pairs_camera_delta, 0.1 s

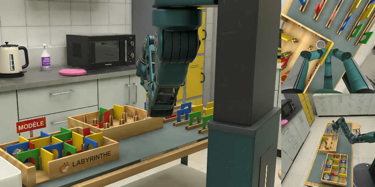R 53 0 1544, 22 88 42, 68 17 -71, 2, tips 0 -14 152, 6 3 152, -6 3 151. Base. Camera 486, 0 -98 -20

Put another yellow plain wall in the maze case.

position x=-52 y=+1 z=-6 rotation rx=+0.5 ry=-0.5 rz=+0.4 grip=+1 thumb thumb_x=+0 thumb_y=+17 thumb_z=-9 index index_x=-14 index_y=-13 index_z=-11 middle middle_x=+16 middle_y=-12 middle_z=-12 | base forward=+0 left=+0 turn_left=+0.0
